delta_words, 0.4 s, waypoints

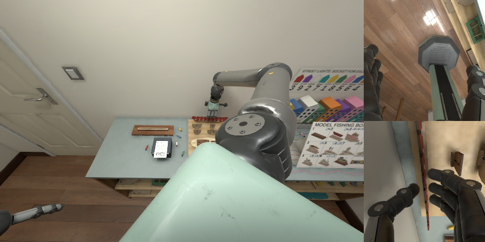R 217 667 645, 0 100 5, -4 5 -100, 12, tips 0 -16 145, 23 14 146, 0 14 146, -23 14 146. L -434 462 -14, 0 100 0, 63 0 78, 126, tips 0 76 145, 23 -74 147, 0 -74 147, -23 -74 147. Base. Head -51 49. Camera 765, 0 75 66, 100 0 0

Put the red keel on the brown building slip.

R down 29 away 2 tipaway 0 close 10t500505500i500495500m500495500r500495500 L near 1 tipaway 0 B500500500 E501500
